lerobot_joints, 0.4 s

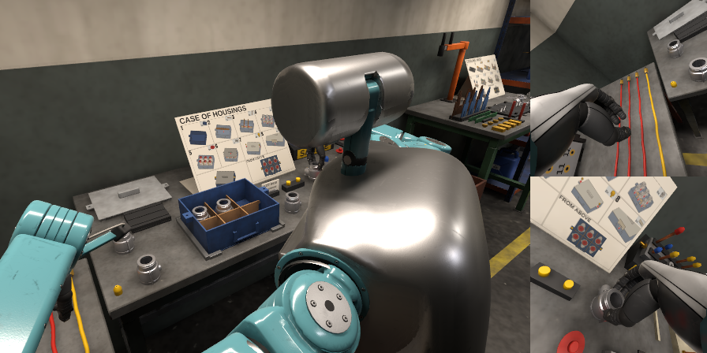R joints 129 122 -109 119 57 -73 39, 329 -601 929, 0 1 -100, 77 -64 -1, 37, tips 15 21 124, 21 72 126, 4 73 125. L joints 130 74 -105 129 74 -74 57, 472 299 1033, 0 0 -100, -100 0 0, 15, tips 15 -31 124, 21 -62 125, 4 -62 125. Torso joints 247. Base. Camera 15 480 1463, 39 -80 -47, -90 -44 0
{"right_j1.pos": 128.9, "right_j2.pos": 122.3, "right_j3.pos": -108.8, "right_j4.pos": 119.0, "right_j5.pos": 57.4, "right_j6.pos": -72.9, "right_j7.pos": 38.7, "right_grip.pos": 39, "right_thumb_x.pos": 15.2, "right_thumb_y.pos": 20.6, "right_thumb_z.pos": 124.2, "right_index_x.pos": 21.4, "right_index_y.pos": 72.5, "right_index_z.pos": 125.5, "right_middle_x.pos": 3.6, "right_middle_y.pos": 72.9, "right_middle_z.pos": 125.1, "left_j1.pos": 130.1, "left_j2.pos": 74.0, "left_j3.pos": -105.1, "left_j4.pos": 128.7, "left_j5.pos": 74.1, "left_j6.pos": -74.1, "left_j7.pos": 56.9, "left_grip.pos": 16, "left_thumb_x.pos": 15.3, "left_thumb_y.pos": -31.3, "left_thumb_z.pos": 123.9, "left_index_x.pos": 21.2, "left_index_y.pos": -61.7, "left_index_z.pos": 125.0, "left_middle_x.pos": 4.1, "left_middle_y.pos": -61.8, "left_middle_z.pos": 124.7, "t1.pos": 247.2, "forward.pos": 0.0, "left.pos": 0.0, "turn_left.pos": 0.0}

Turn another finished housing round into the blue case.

{"right_j1.pos": 130.8, "right_j2.pos": 119.8, "right_j3.pos": -99.2, "right_j4.pos": 119.8, "right_j5.pos": 66.8, "right_j6.pos": -80.6, "right_j7.pos": 30.2, "right_grip.pos": 23, "right_thumb_x.pos": 17.1, "right_thumb_y.pos": 42.8, "right_thumb_z.pos": 118.8, "right_index_x.pos": 20.0, "right_index_y.pos": 57.0, "right_index_z.pos": 121.7, "right_middle_x.pos": 4.5, "right_middle_y.pos": 65.3, "right_middle_z.pos": 123.1, "left_j1.pos": 130.0, "left_j2.pos": 74.1, "left_j3.pos": -105.2, "left_j4.pos": 128.7, "left_j5.pos": 74.0, "left_j6.pos": -74.0, "left_j7.pos": 56.9, "left_grip.pos": 16, "left_thumb_x.pos": 15.4, "left_thumb_y.pos": -31.1, "left_thumb_z.pos": 124.0, "left_index_x.pos": 21.2, "left_index_y.pos": -60.9, "left_index_z.pos": 125.0, "left_middle_x.pos": 4.1, "left_middle_y.pos": -61.0, "left_middle_z.pos": 124.8, "t1.pos": 247.9, "forward.pos": 0.1, "left.pos": 0.0, "turn_left.pos": 0.0}
